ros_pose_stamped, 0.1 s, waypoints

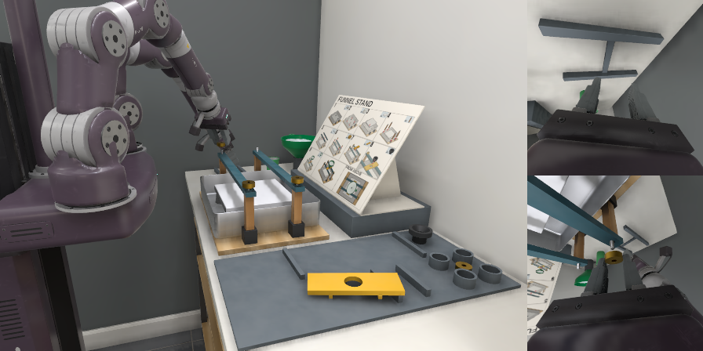R 355 283 193, 32 51 -79, -84 54 0, 29. L 425 490 79, 45 36 -82, -16 93 33, 50. Base. Camera 192 -804 406, 26 92 -30, 96 -27 -1
right_pose: {position: {x: 0.3547, y: 0.2828, z: 0.1926}, orientation: {x: -0.456, y: 0.831, z: 0.155, w: 0.280}}
right_gripper: {position: 0.0291}
left_pose: {position: {x: 0.4248, y: 0.4901, z: 0.0785}, orientation: {x: -0.035, y: 0.952, z: 0.181, w: 0.244}}
left_gripper: {position: 0.0501}
base: {forward: 0.0000, left: 0.0000, turn_left: 0.000}

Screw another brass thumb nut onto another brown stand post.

right_pose: {position: {x: 0.3554, y: 0.2837, z: 0.1790}, orientation: {x: -0.456, y: 0.830, z: 0.155, w: 0.281}}
right_gripper: {position: 0.0000}
left_pose: {position: {x: 0.4249, y: 0.4900, z: 0.0786}, orientation: {x: -0.038, y: 0.953, z: 0.178, w: 0.241}}
base: {forward: 0.0002, left: 0.0005, turn_left: 0.000}
